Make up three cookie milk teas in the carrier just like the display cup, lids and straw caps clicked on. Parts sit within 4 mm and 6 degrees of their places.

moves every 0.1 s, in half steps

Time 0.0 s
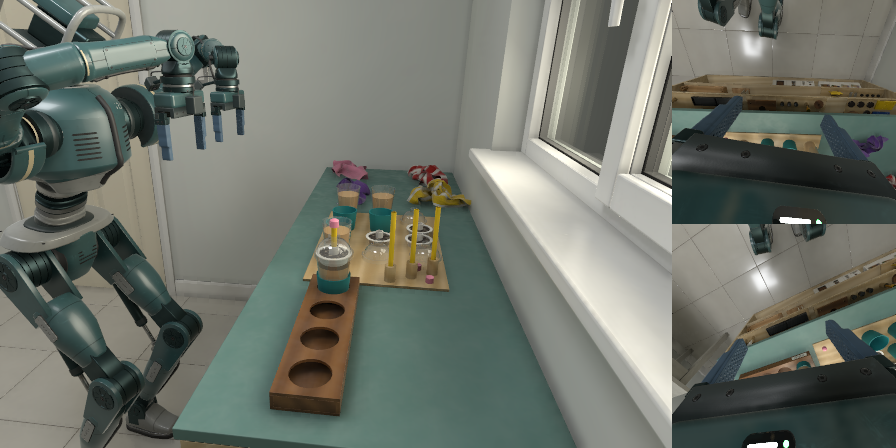C520 R419549500500600500532499595110e371507443 L426556585501600499532501595110e393498653

hold
R500494500 L500494500
R500482500e500482500 L500482500e500482500
R500464500e500464500 L500464500e500464500
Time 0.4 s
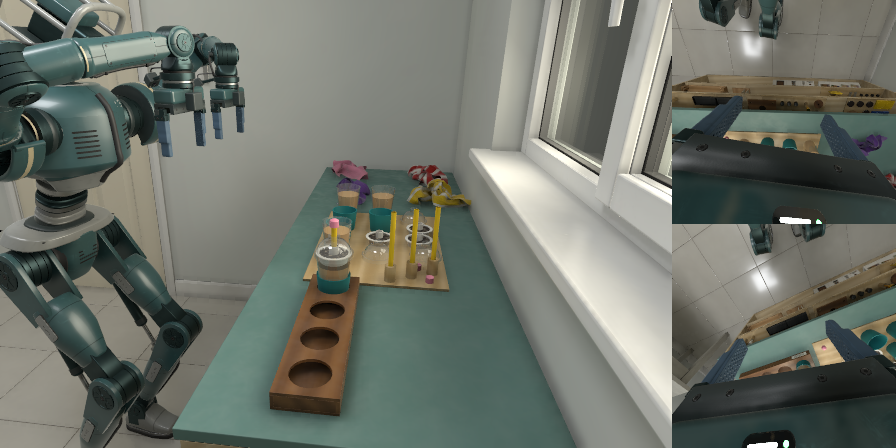C520 R419545500500600501532499595110e371506443 L426552585501600499532501595110e392496653

R500452500e500454500 L500452500e500454500
R500448500e499454503 L500448500e499454498
R500452500e498456501 L500452500e499456498
R500460500e500460500 L500460500e500460500
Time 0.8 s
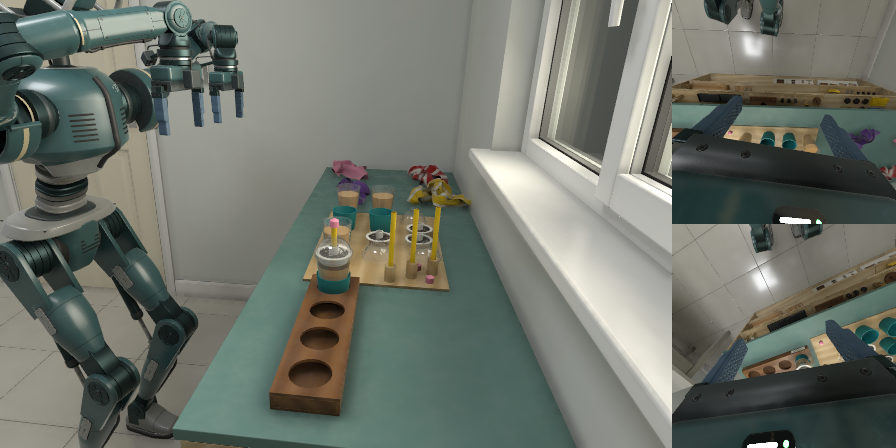C520 R419535500500600500532499595110e371495444 L426542585501600499532501595110e392486653

R500468500e501462497 L500468500e503462501
R500480500e501472497 L500482500e503470501
L500494500
hold
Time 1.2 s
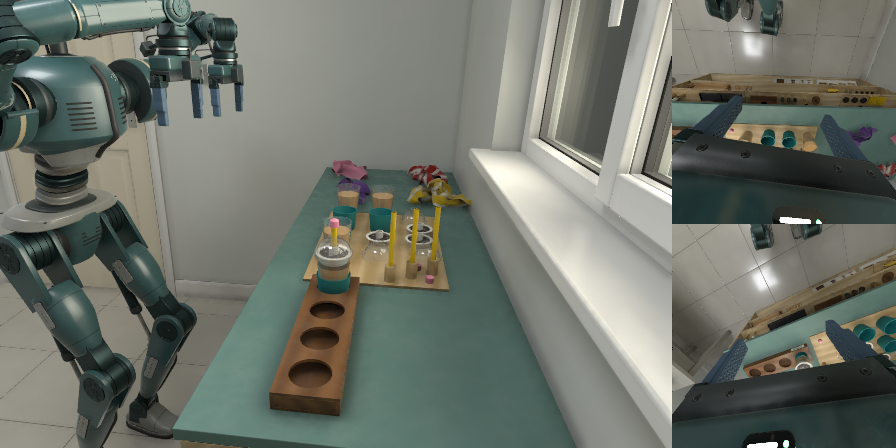C520 R419531500500600500532500595110e371489443 L426538585501600499532500595110e393480653

hold
hold
hold
B503500497
B510502487
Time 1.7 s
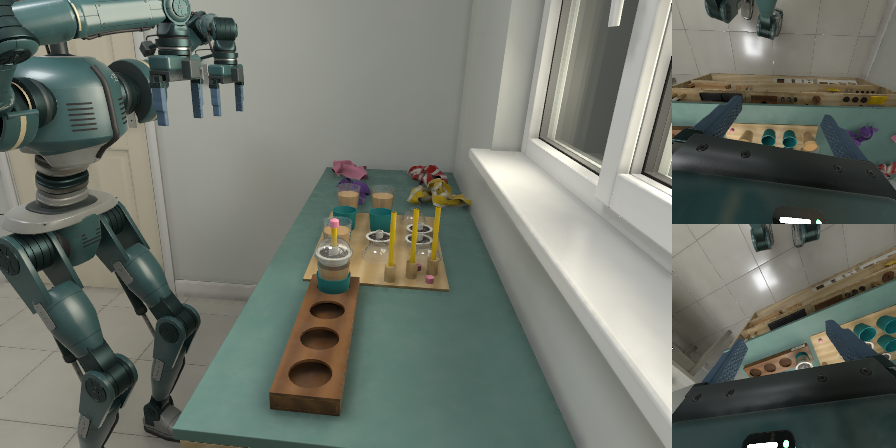C520 R419531499500600500533500595110e371490443 L427538584501600499533501594110e393480653

B520504473
B531505459
B541505447
B547506438
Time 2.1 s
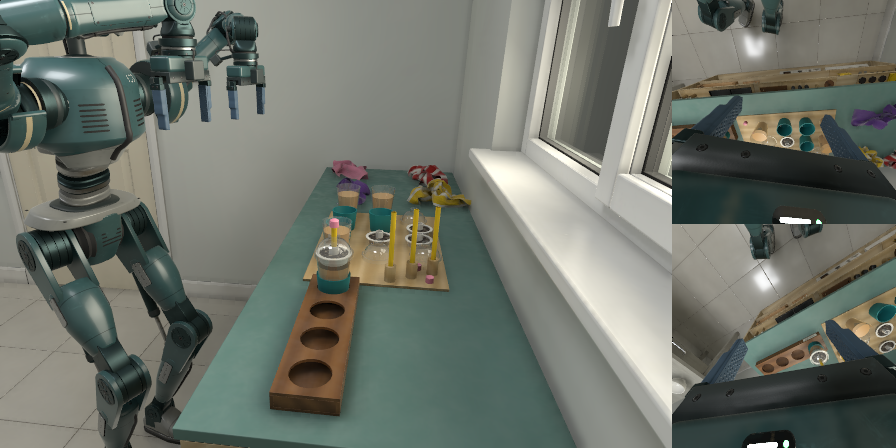C520 R426531484500600500545500589110e371490436 L445538568501600499545501589110e417480642

B552507432
B555507428
B555507429
B553506431
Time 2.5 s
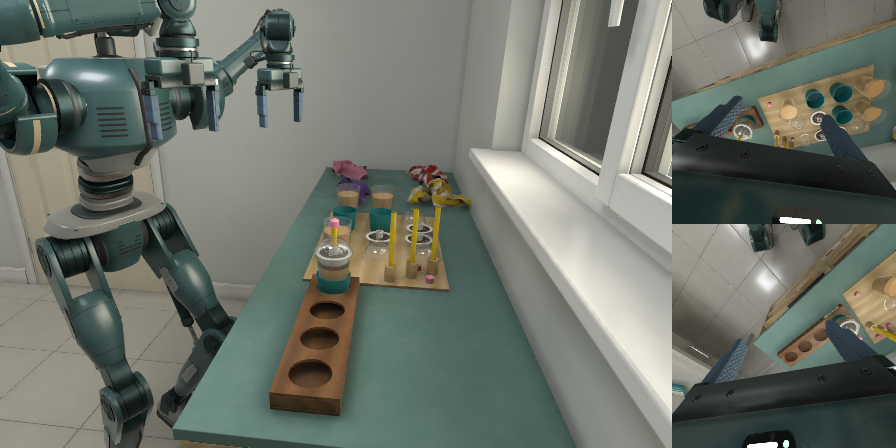C520 R434531458500600500564499577110e369490424 L471538535500600499564501577110e459480614

B548506437
B541505445
B534505454
B524504467
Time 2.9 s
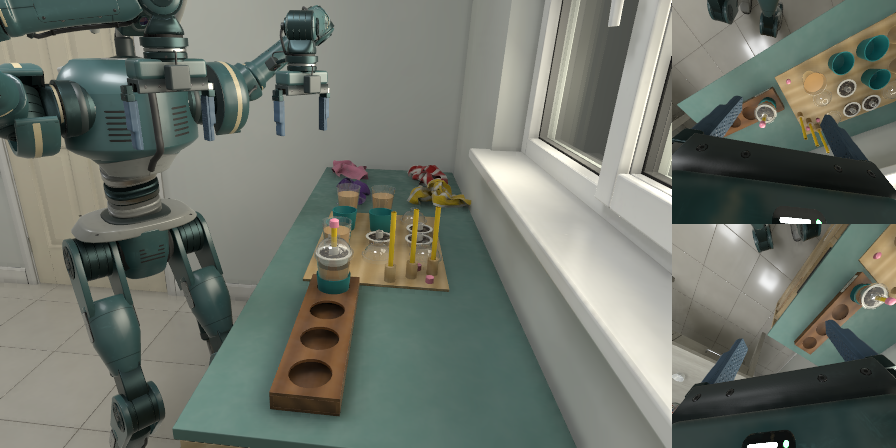C520 R435531438500600501575499566110e365490414 L484538508500600499575500566110e487480586

B514502482
hold
hold
hold
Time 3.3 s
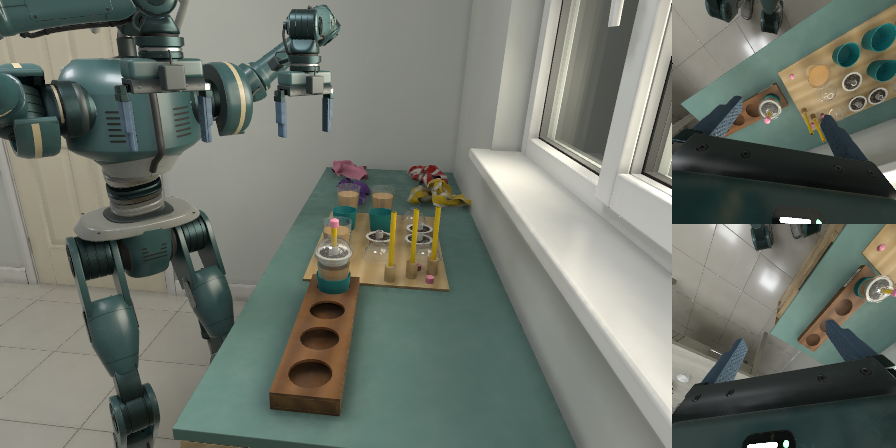C520 R434531436500600500576499565110e364490412 L484538506500600499576500564110e491480580

hold
hold
hold
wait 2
L504500502500498500500
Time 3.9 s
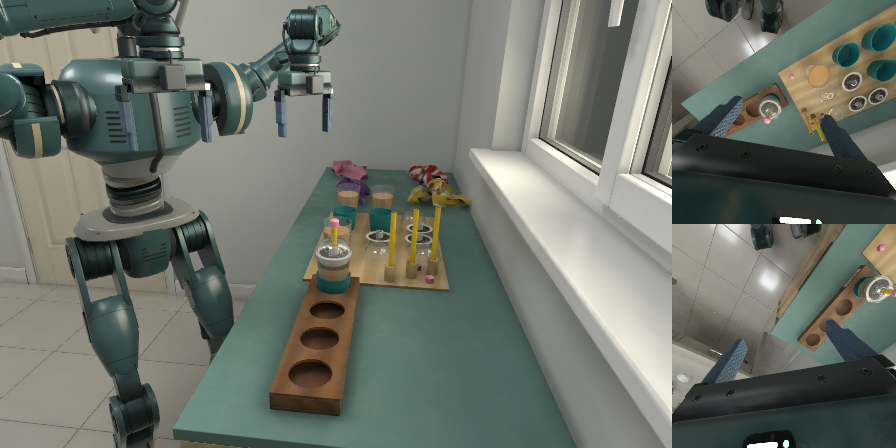C520 R434531436500600500576499565110e364490412 L484538505500600499576501564110e491480581

L510498505499492498500
L519494508498486497500
L528492511500478496500e489496513
L535490516499472494500e484492519
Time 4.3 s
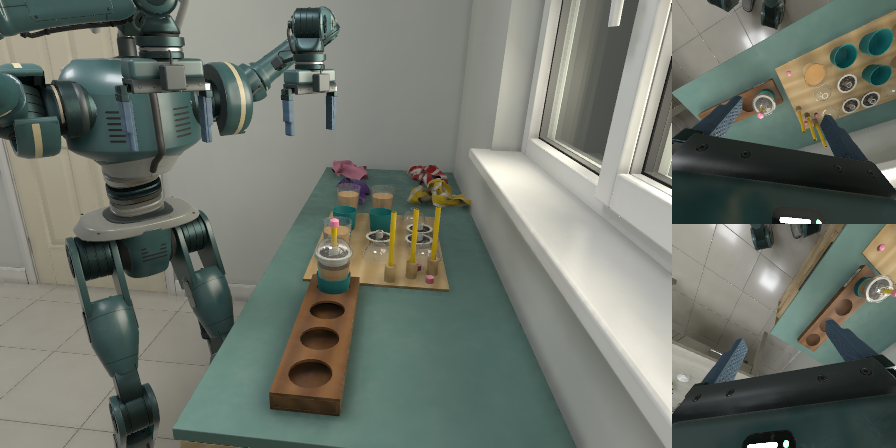C520 R434531436500600500576499565110e364490412 L489537507502600498569500572110e490481583

L541488522498468492500e485498525
L548488529498462492500e485502530
L554486535495454491500e480504533
L558484542495450491500e478506537
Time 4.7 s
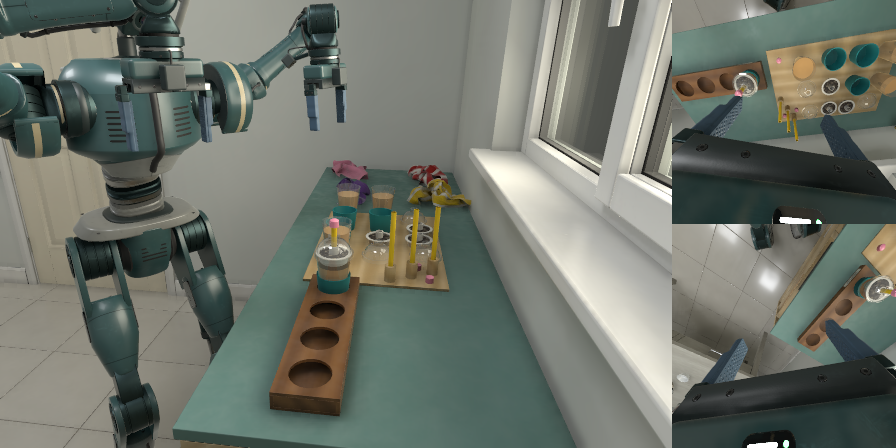C520 R434531436500600500576499565110e364490412 L499534513509600497545499589110e486481590

L559486548493446492500e479510538
L562488556493440492500e478512541
L561490563491438493500e476516542
L560492569491436493500
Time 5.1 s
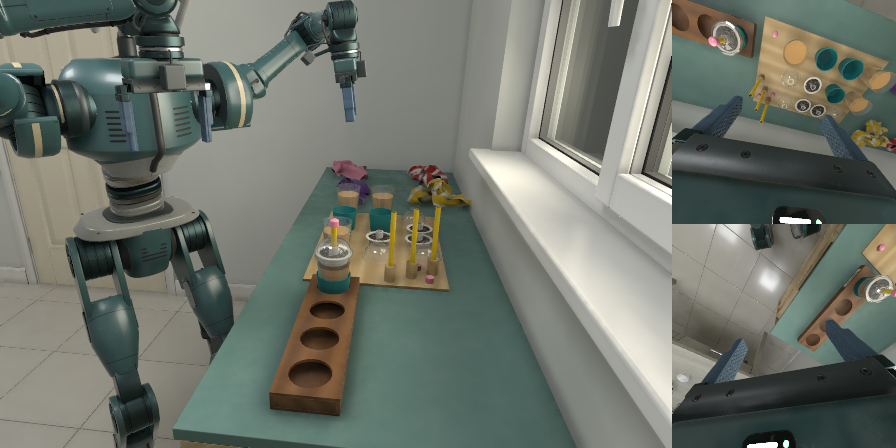C520 R434531436500600500576499565110e364489412 L512532525515599496502504600110e482484599

L559498574491434496500
L555504579490432499500
L550510580490432499500e480534537
L546518580491432501500e485542537
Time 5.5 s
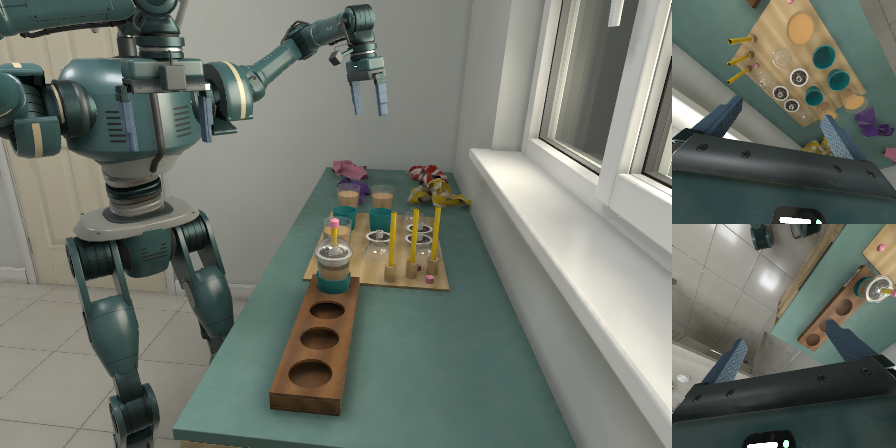C520 R434531436500600500576499565110e364490412 L525532543518598496452512587110e477491608

L539526580490434503500e486544534
L534532575491436505500e487540529
L528536570492438507500e491542524
L523540565492440507500e493546523
